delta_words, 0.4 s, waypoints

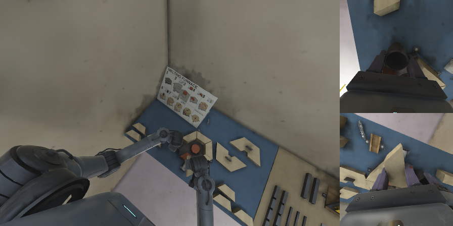R 127 823 31, 0 100 0, -100 0 10, 45. L 36 901 160, 0 100 0, 58 0 81, 58. Base. Camera 972, 0 91 41, 100 0 0

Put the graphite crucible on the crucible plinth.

R left 28 up 1 away 101 close 12 L left 60 up 71 away 44 cw 22 close 9
